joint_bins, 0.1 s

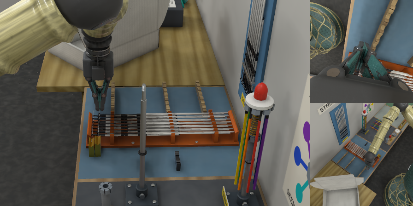R joints 124 7 62 115 -65 -60 6, 529 152 49, 0 -3 -100, 100 -6 0, 0. Torso joints 421. Camera 516 -1053 820, 12 83 -54, 99 -12 3

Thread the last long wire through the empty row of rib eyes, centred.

128 128 128 128 128 128 128 0 128
